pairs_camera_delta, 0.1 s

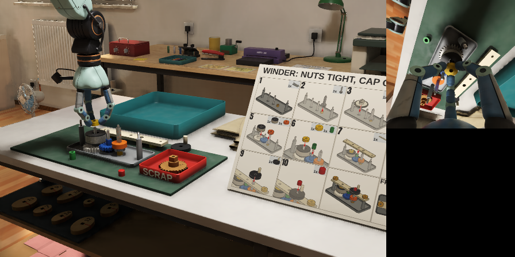R -268 -24 1248, 1 95 31, 55 -26 80, 22, tips 0 -18 146, 16 9 146, -17 10 146. Base. Camera 460, -1 -95 -31

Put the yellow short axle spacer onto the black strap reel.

position x=+0 y=+6 z=+2 grip=-15 thumb thumb_x=+0 thumb_y=+8 thumb_z=-3 index index_x=-10 index_y=-5 index_z=-4 middle middle_x=+11 middle_y=-5 middle_z=-5
